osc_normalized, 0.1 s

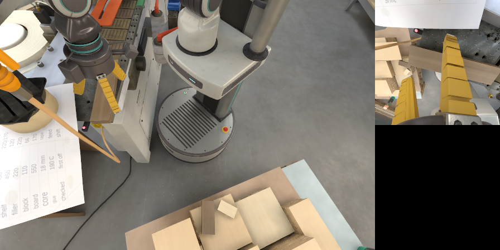R 430 26 645, 12 1 -99, -16 -99 -3, 101. Camera 469 378 1039, -32 -31 -90, -74 68 3

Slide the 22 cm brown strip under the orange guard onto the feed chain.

[0.003, 0.001, -0.042, -0.001, 0.017, -0.001, -1.00]
